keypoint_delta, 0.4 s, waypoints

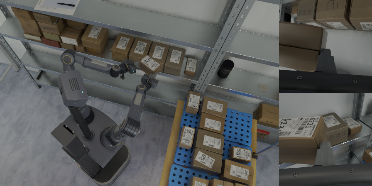R 144 1327 890, 47 34 81, 85 6 -52, 0. L 30 1326 990, 75 34 57, -63 7 78, 0. Base. Camera 2583, 2 87 49, 100 -2 0

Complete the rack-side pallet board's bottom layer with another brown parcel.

R496500503489497505497498502 L502500496502499499506498491 B502494490
